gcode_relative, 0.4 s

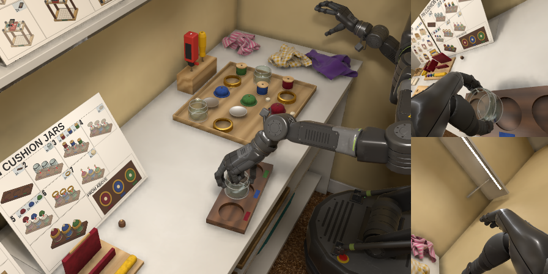R 410 -321 182, 89 -22 -41, 43 9 90, 96, tips 15 -12 123, 21 106 124, 4 106 125, -13 107 122, -28 104 102. L 396 578 83, 0 0 -100, -85 -53 1, 63, tips 15 -7 125, 24 -84 125, 6 -84 125, -10 -43 56, -22 -42 51. Base. Camera 43 1491 1025, 34 -70 -63, -90 -44 0

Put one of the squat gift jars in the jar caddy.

T2 G91 G1 X-9.0 Y48.8 Z-0.4 A0.0 B-0.2 C0.0 S47.7
